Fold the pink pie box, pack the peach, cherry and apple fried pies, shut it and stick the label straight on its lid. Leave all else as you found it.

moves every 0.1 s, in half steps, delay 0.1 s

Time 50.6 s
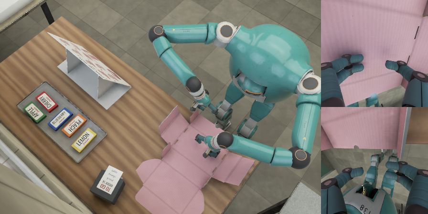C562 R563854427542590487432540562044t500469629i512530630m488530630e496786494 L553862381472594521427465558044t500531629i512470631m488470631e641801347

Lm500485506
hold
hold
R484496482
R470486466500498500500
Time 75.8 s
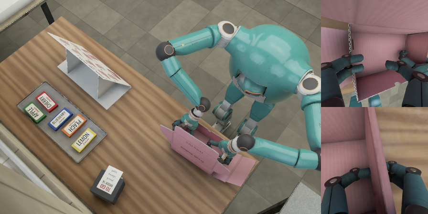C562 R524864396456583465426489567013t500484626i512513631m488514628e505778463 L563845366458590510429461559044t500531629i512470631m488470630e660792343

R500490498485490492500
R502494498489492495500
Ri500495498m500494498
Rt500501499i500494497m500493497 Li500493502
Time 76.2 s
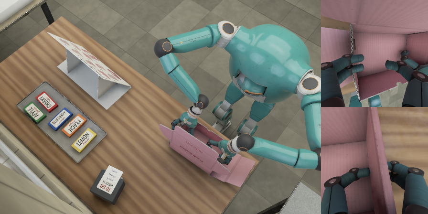C562 R524862396459582460424494565018t500483626i512517632m488518630e503778467 L562845367458590510430460559043t500531629i512471631m488471631e660792343

Rt500501502i500496497m500499500
Ri500496498
Rt500500501i500499499 Lm500499500
R500504500495494495500t500499499i500500501m500500499
R500506500t500497498i500502500m500501499 Li500492501
R500506500t500496499i500503500m500502500 Li500492502
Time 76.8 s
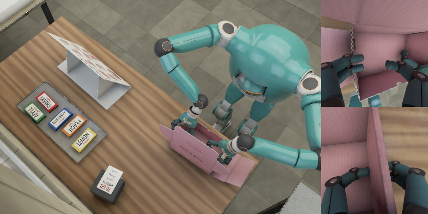C562 R524862395461582459423495564021t500482627i512519633m488520630e503778467 L563845367458590510430460559043t500531629i512471631m488470630e660792343

R500506500t500495500i500504499m500503500
Rt500493502i500507498m500506500 Li500492502
R500504500t500493503i500505498
Rt500494503i500503499m500502500 Lm500498501
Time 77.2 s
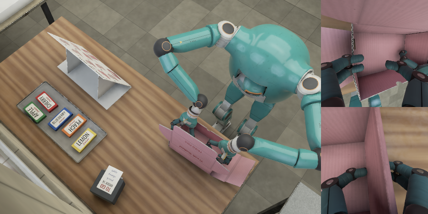C562 R524863395461582458423496563032t500475628i512524631m488525630e503779468 L562845367458590510430460559043t500531629i512471630m488470630e660792343

Rt500496502
Ri500499500
Li500492503
Rt500501500
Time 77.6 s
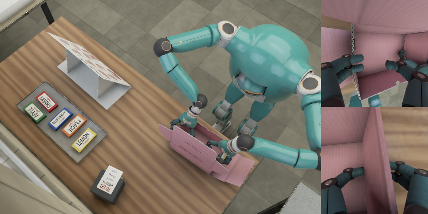C562 R524863395462582457422497563038t500470630i512525631m488526630e503779468 L562845367458590510430460559044t500531629i512470630m488470631e660792343

hold
Rt500502500 L502516498
Rt500502500 L502522498
R498500500t500503500 L502526498i500491503
R498498500 L502530498
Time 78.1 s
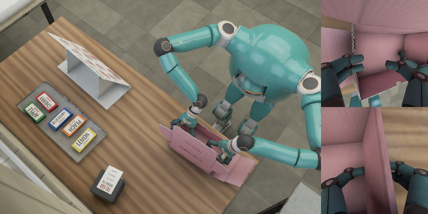C562 R524863395462582457422497563037t500471630i512525631m488526630e503779468 L563845367457590509430461559043t500531629i512471630m488470630e660792343

R498496500t500502499
R498494500t500502499
R498494500 Li500489505
R498494500t500502499
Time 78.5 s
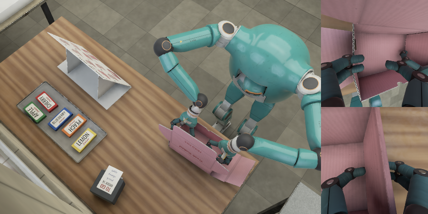C562 R525862395462582457422497563035t500473630i512525631m488526630e503778469 L563846366458590508429462560043t500531629i512472629m488471630e659792343

R496494500
Li500488506m500498502
R498496498t500501499
R498496498 Li500487506
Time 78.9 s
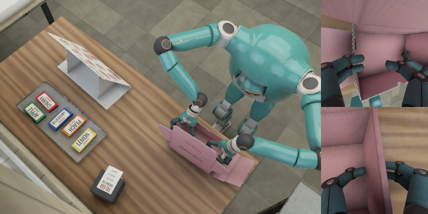C562 R524861396462582457422497563034t500474629i512525631m488526630e502778469 L563846366458591508429462560043t500531629i512472630m488471630e659792343

R498496498 Lm500498502
R498496498500500500500
Li500486505
hold
